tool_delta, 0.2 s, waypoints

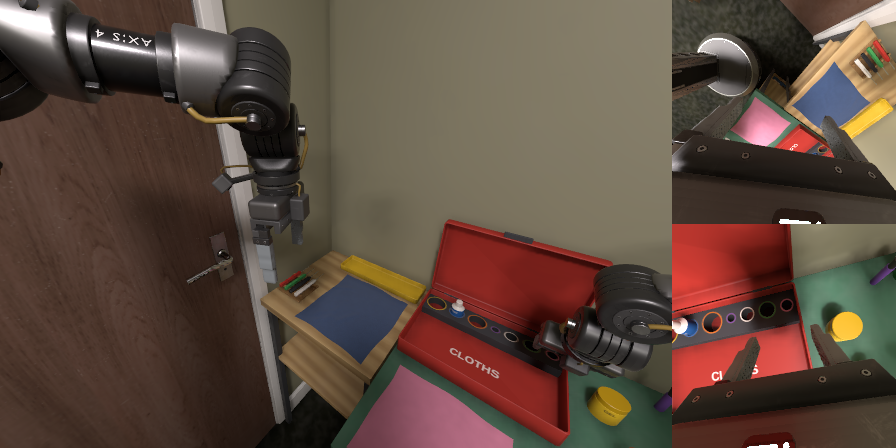R 489 497 358, 36 82 45, 78 0 -62, 72. L -90 249 374, 0 100 0, 22 0 98, 110. Base. Camera 612, 0 45 89, 100 0 0

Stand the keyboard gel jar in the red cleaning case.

R486584503500499499500 L501500500500500500500 B500500499
